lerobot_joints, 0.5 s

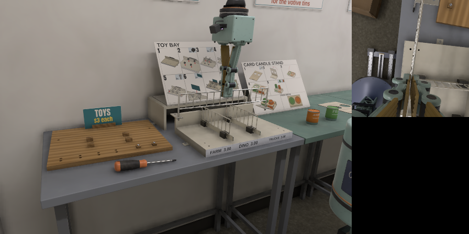R joints 36 15 128 1 36 -35, 470 -315 225, 2 -1 -100, -3 -100 0, 2. Torso joints 126. Base. Camera 1006 392 411, -41 -86 -31, -90 43 0
{"j1.pos": 35.9, "j2.pos": 15.1, "j3.pos": 127.6, "j4.pos": 1.0, "j5.pos": 36.0, "j6.pos": -34.9, "grip.pos": 1, "t1.pos": 126.4, "forward.pos": 0.0, "left.pos": 0.0, "turn_left.pos": 0.0}

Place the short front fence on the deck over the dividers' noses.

{"j1.pos": 39.2, "j2.pos": 13.7, "j3.pos": 137.7, "j4.pos": 0.1, "j5.pos": 28.6, "j6.pos": -38.0, "grip.pos": 0, "t1.pos": 126.4, "forward.pos": -0.1, "left.pos": 0.0, "turn_left.pos": 0.0}
